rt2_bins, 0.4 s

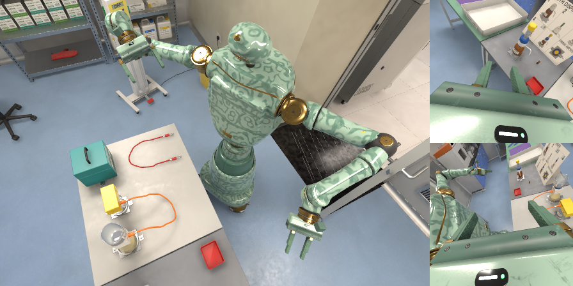R 355 -258 579, 23 86 -45, 92 -34 -18, 110. L 463 519 306, 78 26 -57, 31 -95 0, 40. Base. Camera 748 349 1162, -45 -31 -84, -63 78 4

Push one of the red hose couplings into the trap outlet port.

0 128 128 128 128 128 128 0 128 128 128 128 128 128 161 146 147 172
